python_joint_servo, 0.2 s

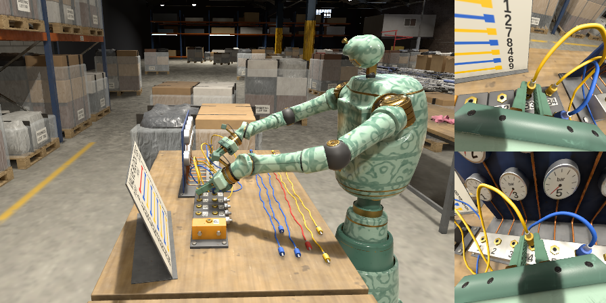R joints 65 32 -71 78 44 -41 50, 694 -154 103, 78 29 -56, 35 -94 0, 15. L joints 73 34 -80 63 62 -27 32, 735 229 103, 79 -27 -55, -31 -95 2, 15. Torso joints 360. Base. Camera 688 1447 610, -4 -96 -28, -100 4 1
right.servo_j([1.138, 0.567, -1.247, 1.355, 0.770, -0.722, 0.867])
right.gripper.move(0.015)
left.servo_j([1.266, 0.599, -1.396, 1.094, 1.076, -0.472, 0.552])
left.gripper.move(0.015)
torso.move(0.360)
base.move(0.000, 0.000, 0.000)

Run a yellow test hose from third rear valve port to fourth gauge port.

right.servo_j([1.127, 0.563, -1.246, 1.350, 0.755, -0.712, 0.868])
right.gripper.move(0.000)
left.servo_j([1.256, 0.592, -1.396, 1.078, 1.069, -0.456, 0.544])
left.gripper.move(0.000)
